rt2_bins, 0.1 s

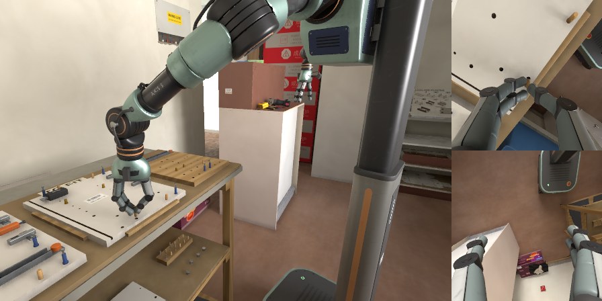R 351 -380 280, 0 0 -100, 0 100 0, 126, tips 0 -75 146, 12 74 147, -12 74 147. L 305 644 67, 13 -1 -99, -70 -71 -9, 0, tips 0 9 145, 12 -8 147, -12 -5 145. Base. Camera -255 897 393, 65 -70 -29, -73 -68 0

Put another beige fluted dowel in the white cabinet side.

0 128 128 128 128 128 128 0 128 128 128 128 128 128 128 128 128 128 128 127 128 128 128 255 128 128 128 128 128 128 128 128 128 128 128 128
